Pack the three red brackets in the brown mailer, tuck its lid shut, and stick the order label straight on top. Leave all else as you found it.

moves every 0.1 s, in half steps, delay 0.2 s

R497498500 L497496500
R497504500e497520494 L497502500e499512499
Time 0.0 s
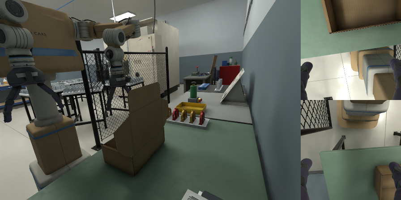C516 R400535360500600500562500579126t500426646i500574647e379442318 L461549411500600500438500421126t500575646i500426647e477454455

R496518501e496554490 L497518500e500540506
R496534501e495580488 L496534501e498564507
R497542500e495588491 L496542501e497572505
R497542500e496576496 L497540500e497568505
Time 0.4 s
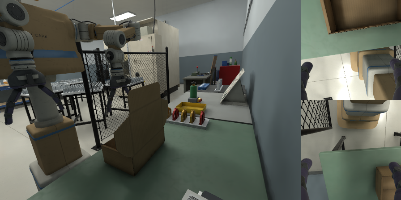C516 R400540360500600500562500579126t500426646i500574647e378452316 L461553411500600500438500421126t500575646i500426647e477462456

R497536500e497558497 L497534500e498562504
R497518500e499530499 L497518500e498546504
Le499522501
hold
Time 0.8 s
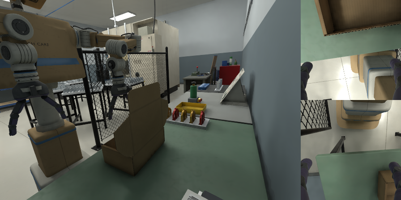C516 R400547360500600500562500579126t500426646i500574647e378464316 L461560411500600500438500421126t500575646i500426647e477475458

hold
hold
hold
B502504500
B507513501
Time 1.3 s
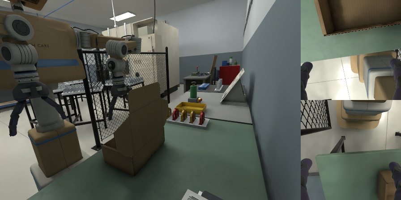C516 R400547360500600500562500579126t500426646i500574647e378464316 L461560411500600500438500421126t500575646i500426647e477475458

B513525502
B519536503
B524545504
B528551505
